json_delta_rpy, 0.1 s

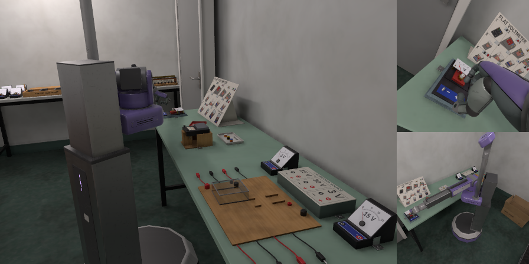R 646 541 76, 8 4 -100, 85 -52 5, 12, tips 17 25 104, 17 70 105, 7 35 86, -9 31 78, -18 32 68. Base. Camera -777 -1274 606, 67 68 -31, 71 -71 -4

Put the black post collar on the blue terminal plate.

{"arm": {"grip": 0.14, "little": {"little_x": -0.2, "little_y": -0.2, "little_z": 1.7}}}
